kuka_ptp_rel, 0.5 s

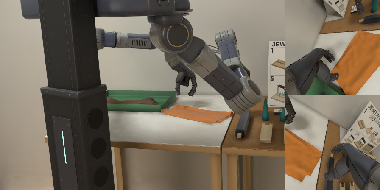R joints 34 49 -57 93 28 -91 31, 546 -168 886, -13 0 -99, 99 0 -13, 80, tips 15 -1 125, 24 94 125, 6 94 125, -10 40 66, -21 39 60. L joints 28 80 -95 76 72 -58 27, 573 78 857, -19 4 -98, -89 42 19, 45, tips 15 -17 124, 24 -77 126, 7 -77 126, -10 -40 66, -21 -39 59. Torso joints 549. Base. Camera -875 -887 1281, 75 62 -24, 63 -78 -7

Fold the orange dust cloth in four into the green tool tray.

R: PTP_REL {A1 18.27, A2 -8.15, A3 -1.27, A4 17.87, A5 -0.81, A6 -2.90, A7 -9.14}
R: GRIP(79.4)
L: PTP_REL {A1 1.00, A2 -1.73, A3 2.78, A4 0.23, A5 8.40, A6 2.59, A7 -23.46}
L: GRIP(45.3)
SET_torso({t1 -2.1})
